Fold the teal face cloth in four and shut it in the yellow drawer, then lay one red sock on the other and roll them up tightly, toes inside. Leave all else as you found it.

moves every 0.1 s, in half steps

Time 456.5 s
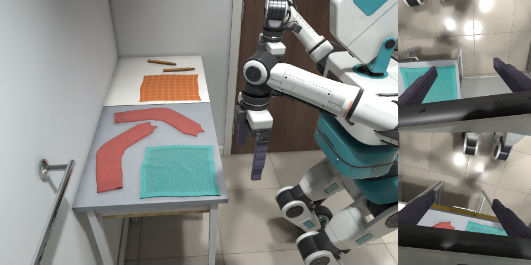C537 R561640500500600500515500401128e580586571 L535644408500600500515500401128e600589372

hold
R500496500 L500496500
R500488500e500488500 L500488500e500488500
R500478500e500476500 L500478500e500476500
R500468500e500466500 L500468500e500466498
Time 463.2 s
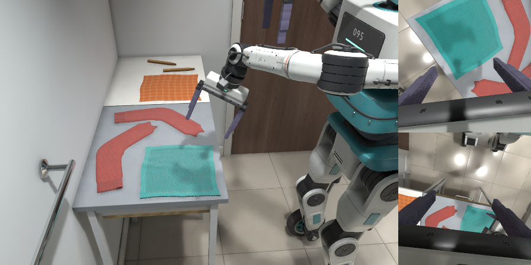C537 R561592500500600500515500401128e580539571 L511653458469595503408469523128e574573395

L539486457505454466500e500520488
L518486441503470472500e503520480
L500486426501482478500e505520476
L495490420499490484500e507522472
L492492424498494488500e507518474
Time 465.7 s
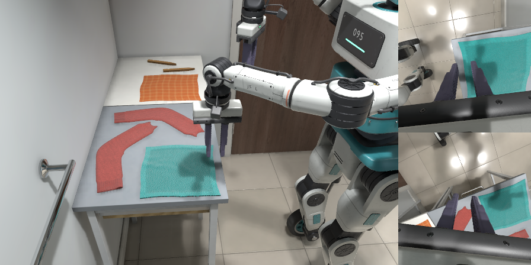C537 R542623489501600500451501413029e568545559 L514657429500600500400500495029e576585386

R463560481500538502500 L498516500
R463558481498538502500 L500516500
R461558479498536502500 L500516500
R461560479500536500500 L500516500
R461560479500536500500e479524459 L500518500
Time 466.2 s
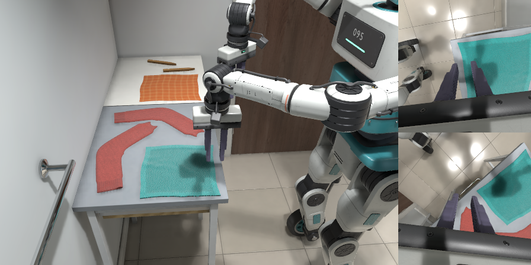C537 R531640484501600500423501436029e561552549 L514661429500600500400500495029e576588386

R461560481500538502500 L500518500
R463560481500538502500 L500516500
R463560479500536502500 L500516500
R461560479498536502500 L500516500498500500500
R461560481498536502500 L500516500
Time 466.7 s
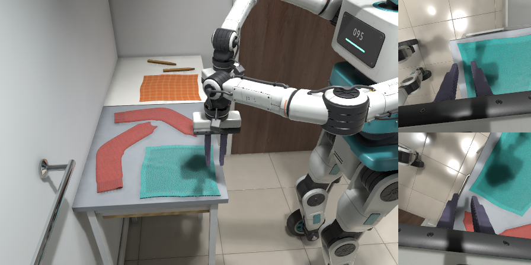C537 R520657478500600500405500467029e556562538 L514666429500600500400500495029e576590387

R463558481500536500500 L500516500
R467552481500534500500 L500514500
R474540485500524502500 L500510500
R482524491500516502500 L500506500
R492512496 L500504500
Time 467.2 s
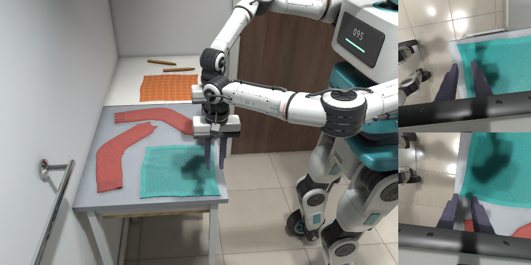C537 R512669474501600500400501494029e554572529 L514669429500600500400500495029e576592387

hold
R500500500
hold
hold
hold
B500500496
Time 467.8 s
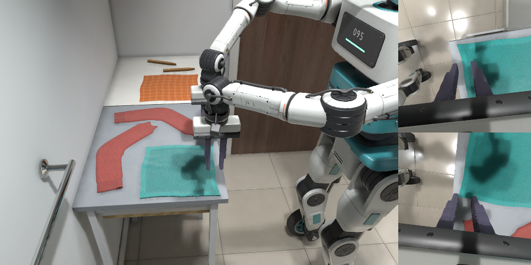C537 R512670474500600500400500494029e554572529 L514670429500600500400500495029e576592387

B502500485
B503500474
L498500504 B503500475
L500500502 B502500487
B507500497
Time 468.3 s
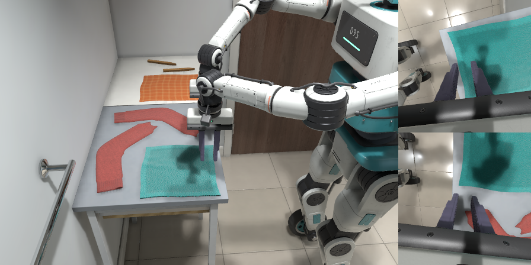C537 R511670483500600500400500501029e556572535 L510670438500600499400500502029e569592393

B519500501
B534500501
B546500500
B554500499
B558500499
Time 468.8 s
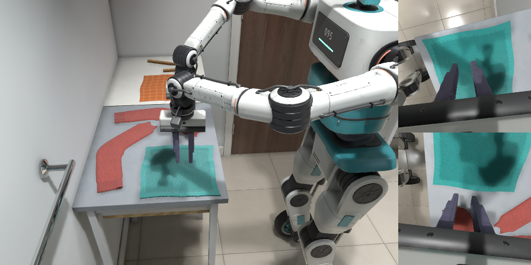C537 R488669481500600500400500501029e537572533 L487670436500600500400500501029e549592391

L500500500 B560500500
B558500500
B553500500
B544500499
B532500499
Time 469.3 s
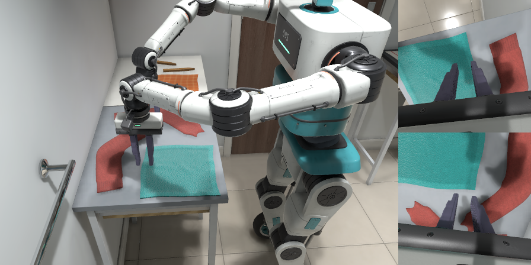C537 R459670479500600500400500501029e506572531 L458670434501600500400501502029e519592388

B519500500
B506500502
B500500511
B501500520
B502500521
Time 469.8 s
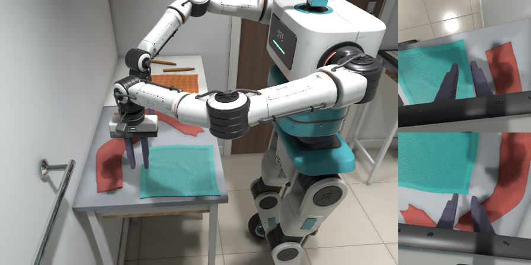C537 R456669473500600500400500497029e500572527 L457669428500600499400500498029e516592386

B502500511
hold
hold
hold
hold
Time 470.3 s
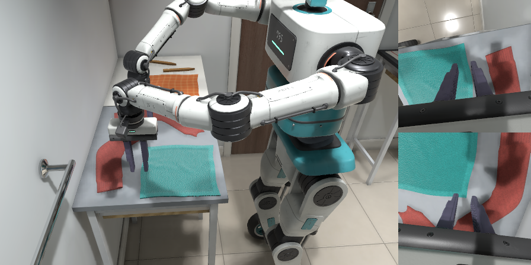C537 R455670472500600500400500496029e498572526 L457670427500600500400500497029e518592384

hold
hold
R500512498 L500512500
R500528496 L502528498
R502548496 L504548494
R500562494 L504562492
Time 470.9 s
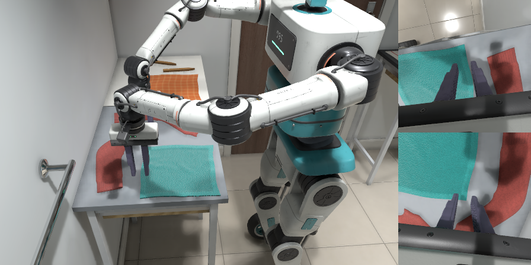C537 R456675471500600500400500496029e498576524 L457675426500600499400500497029e518595384

R500568492 L502568494
R500562494e498552492 L502562496e504520506
R500546496 L502546498e504520506
R500532498 L500530498e504518504
R500518498 L502520500
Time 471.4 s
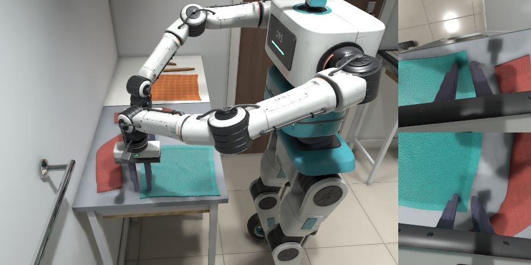C537 R456690469500600500400500496029e498588521 L458690425500600500400500497029e519602386

R500510500 L500510500
hold
hold
R500506500500500500471 L500506500502500500471
hold
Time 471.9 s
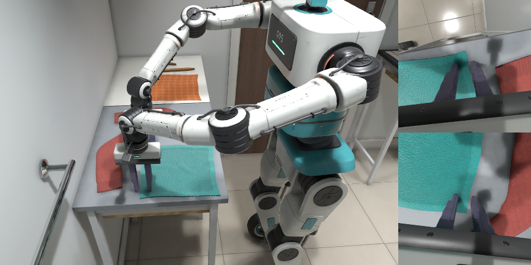C537 R456690469500600500400500496029e498588521 L458690425500600500400500497029e519602386

hold
hold
hold
L500506498
hold
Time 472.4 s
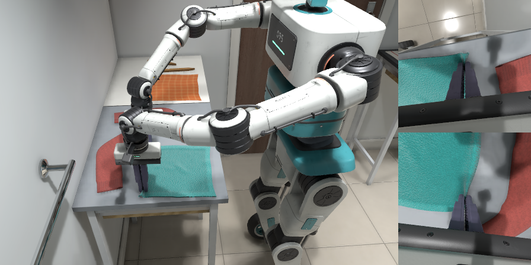C537 R456690469500600500400500496004e498588521 L458690425500600500400500497004e519602386

hold
hold
hold
R502496502 L502498498
R508484502 L508486498
R516466503 L516466499
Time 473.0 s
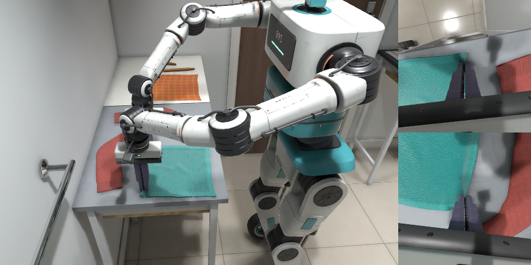C537 R457688469500600500400500496004e497586522 L459688425500600500400500497004e519602384

R526450503 L526446501
R542442503 L542440501
R556444504 L556444500
R570450504 L570452500
R582460505 L584460501e526474449
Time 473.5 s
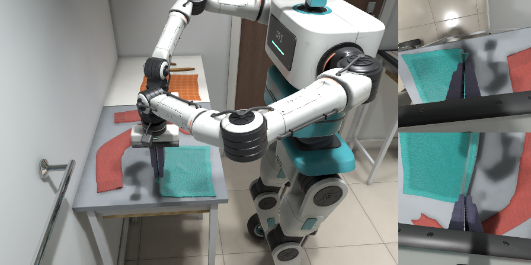C537 R472673470499600500400499496004e498572530 L474673426499600501400499497004e524595372

R592474505 L594474501e525478455
R598490505 L598490501
R594508505 L594510501
R586524507 L588524501
R572538506 L574538500
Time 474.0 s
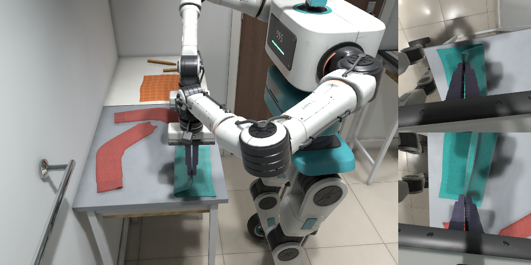C537 R496674471499600500400499496004e500563533 L499674426499600501400499497004e532593360

R556546504 L558548500
R540548503 L540550499
R526546503e490542496 L526546499
R514536502 L518536499
R506524502 L510524498
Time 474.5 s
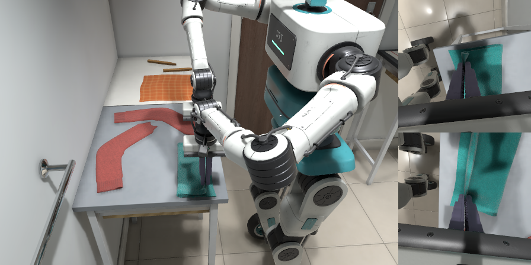C537 R505685472500600500400500496004e498570530 L507685427500600501400500497004e534599358

R502514502 L504514496
R500506502
R498502502
hold
R496502502502500500528 L500502498498500500528
hold
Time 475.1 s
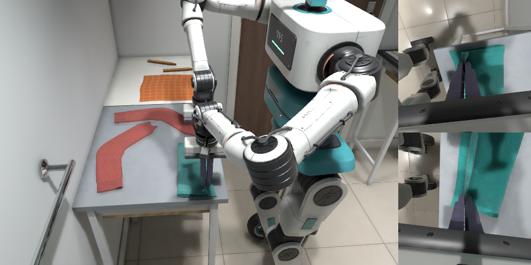C537 R505686472500600500400500496004e498571530 L508686427500600501400500497004e535600358

R498502502
L498502496
hold
hold
hold
hold
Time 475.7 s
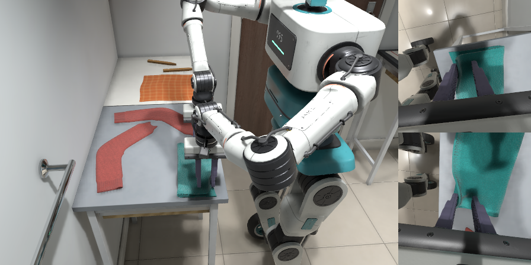C537 R505686472500600500400500496032e498571529 L508686426500600500400500497032e535600358

R500498500 L500498502
R500488500 L500488502500494500500e496488500
R498476500 L500478500500490498500
R496462504500500502500 L500464500502482498500
R496454510500500504500 L498454500502472498500
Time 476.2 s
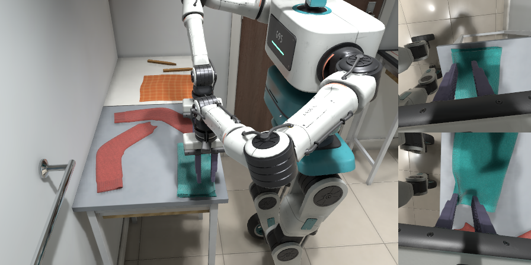C537 R505680472499600500400499496032e499568531 L508680426500600501401501486032e534597358

R489462522500500506500 L498462498502466498500
R483476533500500508500 L496476496502466498500
R477486541500500510500e507492546 L494488494502464496500
R475492545500498510500e506506556 L494496494502464496500
R474496547500498512500e508512560 L494500494502464498500
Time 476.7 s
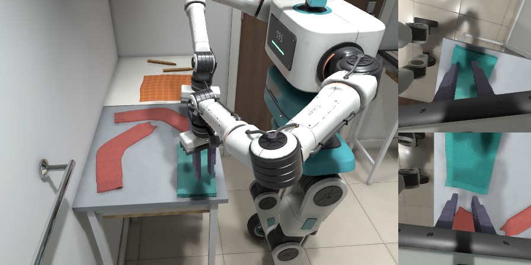C537 R499674483490600499401490495032e501564543 L506675425502600504412504453032e536595355

R474496547500500512500e510518562 L494498494504464498500
R475494545500500512500e512522562 L494496494504466498500
R475494545500498512500e516520563 L494498496502466498500
R472494547500498514500e518512555 L494498496502464496500
R474494547500500514500e522514557 L492498494502464496500
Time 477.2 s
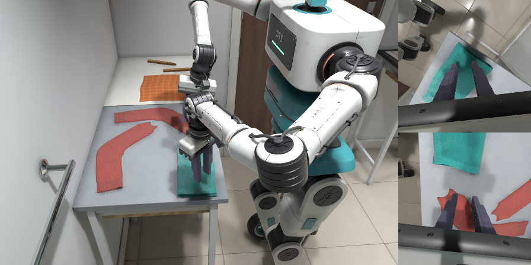C537 R492673496478598498403478495032e505568560 L505674423503600507433507426032e538596353

R475494545500500512500e524522557 L492498494502464498500
R474494547500500512500e530528561 L494496496502466498500
R472494547500500512500e532526557 L494496496504466498500
R474496547502500512500e532522553 L494498494504464498500
R475492545500498512500e536516549 L492496492502464498500
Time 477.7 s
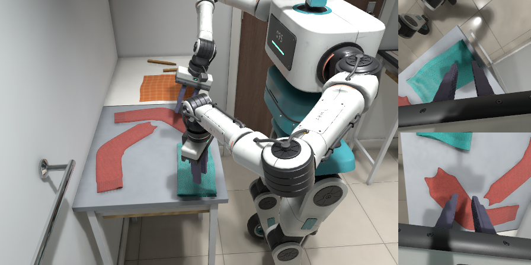C537 R485671509467594498406467494032e514575576 L503673422502599511462511408032e541596351

R475494545500498512500e540522551 L492498494502466498500
R474494547500500514500 L494498496502466498500
R474494547500500514500 L494498494502464496500
R477494543500500512500e543516539 L494496494502466496500
R479494539500500510500e543520537 L494498494502470498500
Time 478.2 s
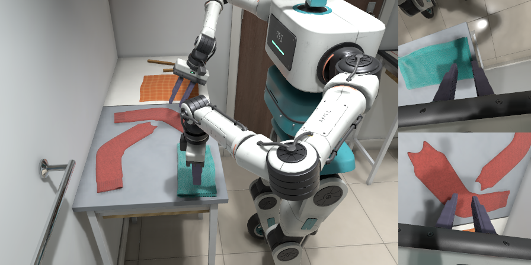C537 R478669521456590497410456494032e526579589 L501673420501599513494513401032e542597350

R483496531500500508500e531516523 L494498496502478500500
R487496520 L496498498502486500500
R496498510500500502500 L498500500500492500500
hold
R500502500 L500500500
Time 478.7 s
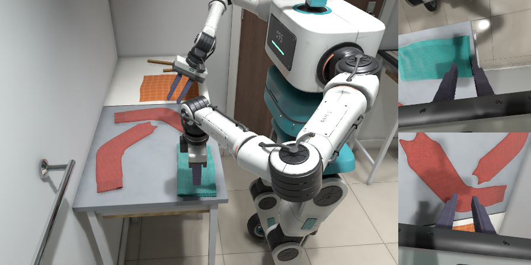C537 R476669525453588496412453494032e531581593 L500672420499599514504514401032e543597349

hold
L500502500
L504510500
L510522500
L516540501
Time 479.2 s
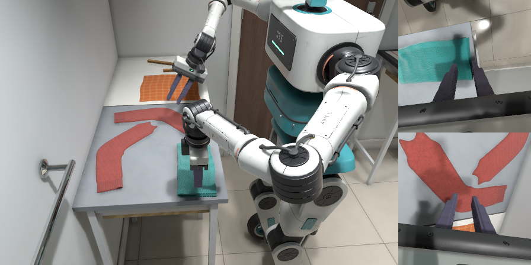C537 R476669525453588497412453494032e531581593 L502676420499599514504514401032e544598349

L520554501
L520556501
L516550501e504516502
L510538500e500510504
L504526500
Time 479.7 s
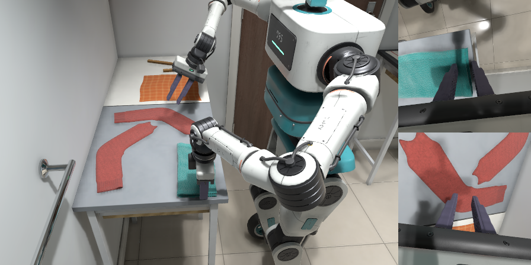C537 R476669525453588497412453494032e531581593 L506689420499599514504514401032e545603349

L502516500
L500510500
hold
hold
L500504500500502500468
hold
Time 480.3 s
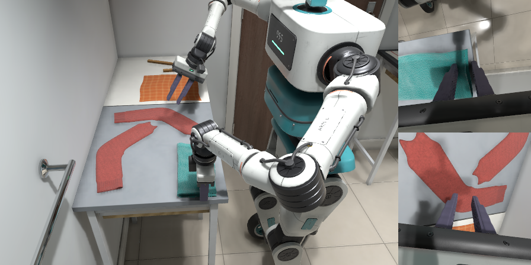C537 R476669525453588497412453494032e531581593 L506690420499599514503514401032e546604349

hold
hold
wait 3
L502508498
hold
hold
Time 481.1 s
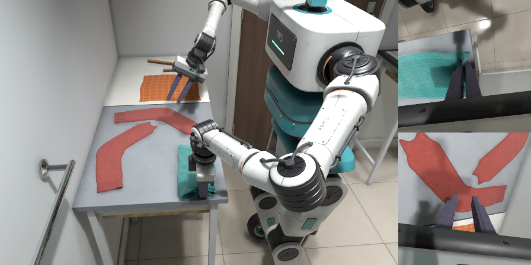C537 R476669525453588497412453494032e531581593 L506690421499599514503515401005e546604349

L502498500
L502488506
L501470516
L499452528
L499444542
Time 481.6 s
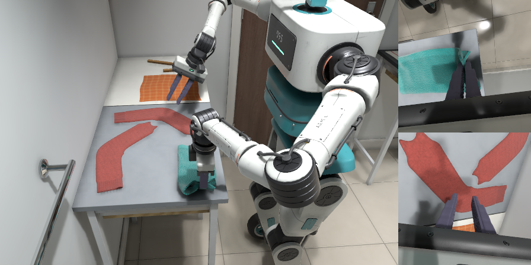C537 R476669525453588497412453494032e531581593 L506682425499599514503514401005e543602351

L498446556
R500500500 L498454572500500498500e451486540
L495462584e442488556
L497474590
L497486596
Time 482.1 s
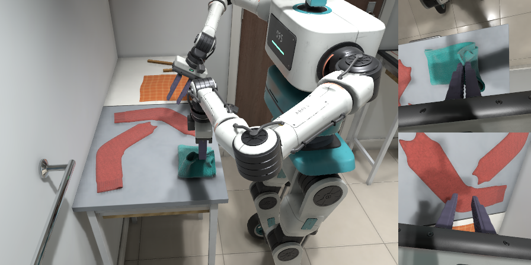C537 R476669525453588497412453494032e531581593 L505672447500599513503513401005e530600364

L497502594
L495518588
L498530574
L498538560
L499542542e491520540
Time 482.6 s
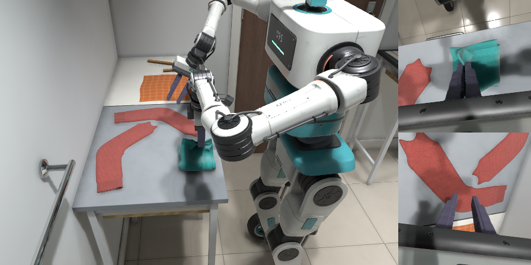C537 R476669525453588497412453494032e531581593 L504679467500599513503513401005e520605384

L499542528e495516526
L499532516
L500520510
hold
hold
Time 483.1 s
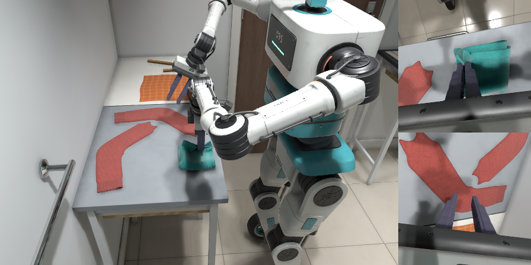C537 R476669525453588497412453494032e531582593 L504685471500599514503514401005e520608388

L500500500
hold
L500500500500500500540
L500500500500500500540
L500500500500500500540
L500500500500500500540
L500500500500500500540
L500500500500500500524
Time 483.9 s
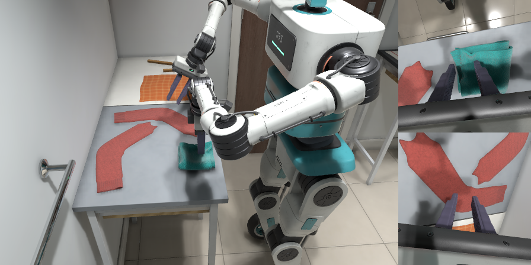C537 R476669525453588497412453494032e531582593 L504685471500599514503514401045e520608388

hold
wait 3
L500498500
L500484500
L500468498
L496456488
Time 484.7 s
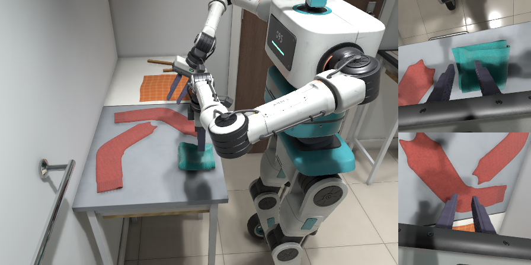C537 R476669525453588497412453494032e531582593 L504680470500599514503514401046e519607388

L491448476502500500500
L485456454504500500500
L480468435506500500500
L476478427508500500500
L476484429506500500500
